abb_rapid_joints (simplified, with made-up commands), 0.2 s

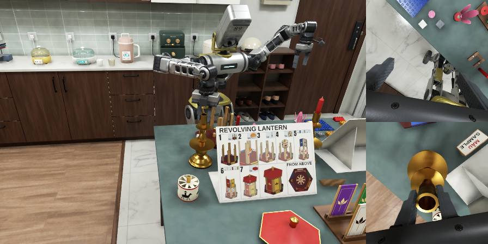R joints 119 57 -113 83 105 -95 67, 478 -371 239, -1 -1 -100, 70 71 -1, 32. L joints 8 122 18 108 -50 103 -140, 303 365 372, 0 0 -100, 25 -97 0, 110. Torso joints 389. Base. Camera 1336 -893 746, -79 39 -47, 42 90 3
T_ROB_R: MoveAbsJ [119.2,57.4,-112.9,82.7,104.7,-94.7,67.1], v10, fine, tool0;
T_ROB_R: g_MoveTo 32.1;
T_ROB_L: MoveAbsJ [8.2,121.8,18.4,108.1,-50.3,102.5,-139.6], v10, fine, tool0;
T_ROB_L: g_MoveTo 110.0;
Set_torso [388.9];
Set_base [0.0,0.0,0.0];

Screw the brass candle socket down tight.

T_ROB_R: MoveAbsJ [119.1,57.4,-112.7,82.5,104.9,-94.8,84.6], v10, fine, tool0;
T_ROB_R: g_MoveTo 0.1;
Set_base [0.0,-0.1,0.0];
